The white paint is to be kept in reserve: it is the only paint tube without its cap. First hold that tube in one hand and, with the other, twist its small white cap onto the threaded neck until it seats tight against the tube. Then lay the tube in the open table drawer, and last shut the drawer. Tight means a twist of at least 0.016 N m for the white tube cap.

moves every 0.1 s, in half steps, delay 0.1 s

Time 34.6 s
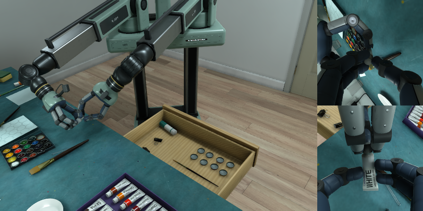C534 R415637430565566463488461409016t500482630i512514631m488515630e388592474 L423629433426564480567565463002t500511646i512492646m488491647e480587467

hold
hold
hold
hold
Rt500502499i500499500m500499500 Lt500495497m500505497
Rt500499500i500499500m500499500 Lt500494497m500506497
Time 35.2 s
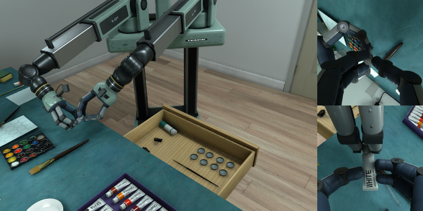C534 R415637430565566463488461409016t500482630i512514631m488515630e388592473 L423629433426565480564559451002t500511646i512492646m488491647e480586467

Rt500498500i500502500m500502500 Li500504499
Rt500496500i500504500m500504500 Lm500505498
Rt500493501i500509500m500508500
Rt500495500m500506500
Rt500498500
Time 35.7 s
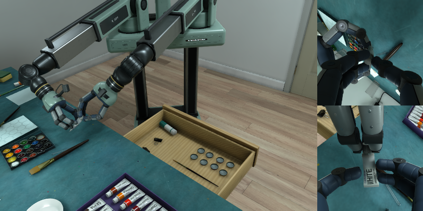C534 R415637430565566463488461409027t500476630i512519631m488521631e388592473 L423629433426565480564559451001t500510645i512492647m488492646e480586467

Rt500500499
hold
hold
L501498502507494501500
L501498502520482506500
L501498502542462512500
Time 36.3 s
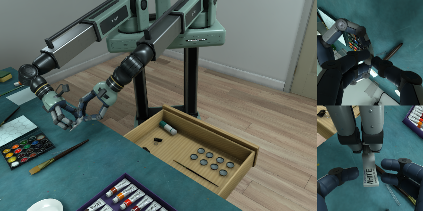C534 R415637430565566463488461409031t500475629i512523631m488523631e388592473 L423629433426565480565561455001t500510645i512492647m488492646e480586467

L502500504569440518500
R502500499501502497500 L502500504588424523500
R504502498503502497500 L500498504598416525500
R504502498505502496500 L500498504601412528500
R504502498503502497500 L500496504601410528500
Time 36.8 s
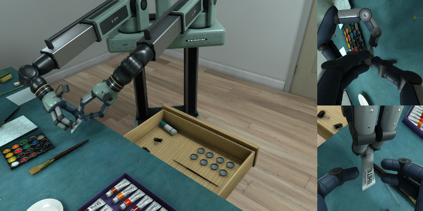C534 R415638430566566464487462408031t500475629i512523631m488523631e388593473 L423629434426565481558575530001t500510645i512492647m488492646e480586468

L499496503601410528500
L499496503603410527500
L499496503603410527500
L499496503603410527500
L498494501603410527500
